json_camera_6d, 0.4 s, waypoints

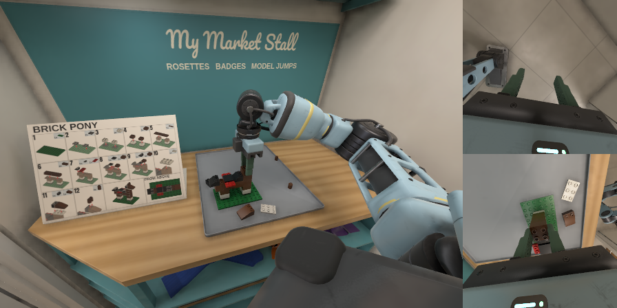R 51 48 517, 0 86 52, 29 49 -82, 30. L -92 1092 175, 23 93 30, -71 37 -60, 60. Base. Head -45 31. Camera 1286, 0 -86 -52
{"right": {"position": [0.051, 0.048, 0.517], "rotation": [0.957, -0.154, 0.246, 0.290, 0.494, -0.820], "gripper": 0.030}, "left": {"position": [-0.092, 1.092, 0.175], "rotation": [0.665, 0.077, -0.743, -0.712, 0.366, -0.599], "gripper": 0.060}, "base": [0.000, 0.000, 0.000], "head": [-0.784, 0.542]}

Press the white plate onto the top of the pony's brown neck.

{"right": {"position": [0.051, 0.048, 0.517], "rotation": [0.957, -0.151, 0.248, 0.290, 0.489, -0.823], "gripper": 0.042}, "left": {"position": [-0.092, 1.091, 0.175], "rotation": [0.665, 0.077, -0.743, -0.712, 0.365, -0.600], "gripper": 0.060}, "base": [0.000, 0.000, 0.000], "head": [-0.784, 0.542]}
